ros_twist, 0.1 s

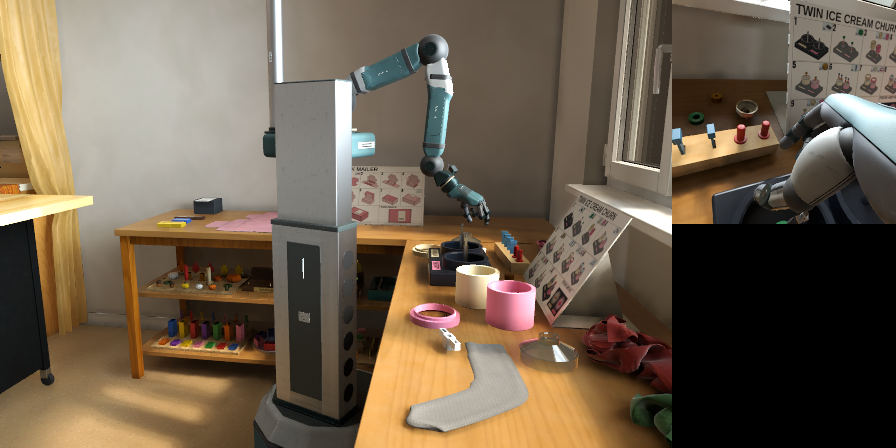R 208 -443 908, 43 -12 -89, -29 -96 -1, 31, tips 15 15 124, 15 78 125, 7 44 74. Base. Camera -1465 -986 1224, 82 54 -19, 55 -84 -1

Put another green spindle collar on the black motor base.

twist: {linear: {x: 0.148, y: -0.173, z: -0.009}, angular: {x: 0.00, y: 0.00, z: 0.27}}
gripper: {position: 0.031}
thumb: {thumb_x: 0.000, thumb_y: 0.000, thumb_z: 0.000}
index: {index_x: 0.000, index_y: 0.000, index_z: 0.000}
middle: {middle_x: 0.000, middle_y: 0.000, middle_z: 0.000}
cmd_vel: {linear: {x: 0.000, y: 0.000}, angular: {z: 0.00}}
